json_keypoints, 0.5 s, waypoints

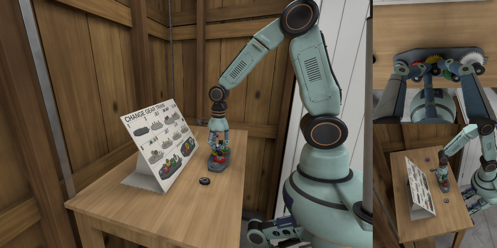R 335 -34 62, 0 1 -100, -53 -85 -1, 19, tips 0 -17 144, 18 4 145, -14 -9 138. Base. Camera 215 714 404, 33 -90 -29, -94 -33 -2
{"arm": {"points": [334.8, -34.4, 181.7, 345.2, -17.2, 61.8, 324.6, -49.9, 61.6], "thumb": [0.0, -16.8, 144.5], "index": [17.6, 4.5, 145.0], "middle": [-14.2, -9.4, 138.2]}, "base": [0.0, 0.0, 0.000]}

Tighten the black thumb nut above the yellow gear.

{"arm": {"points": [333.2, -34.7, 183.9, 347.6, -10.5, 64.1, 318.3, -57.5, 63.8], "thumb": [0.0, -25.7, 146.7], "index": [22.3, 13.1, 146.9], "middle": [-23.0, 12.0, 146.6]}, "base": [0.6, 0.8, 0.000]}
